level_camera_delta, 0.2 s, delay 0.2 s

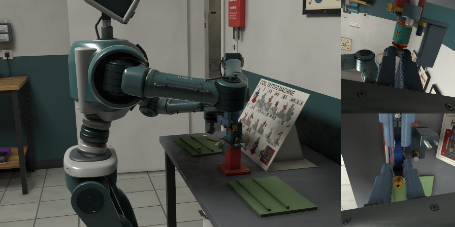R 202 357 1435, -1 100 0, 91 1 41, 18. L 193 373 1478, 19 17 -97, 98 0 19, 9. Base. Camera 1379, -1 22 98, 100 3 0

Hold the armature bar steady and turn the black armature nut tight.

R500491500500431500500 L500500500500500500497
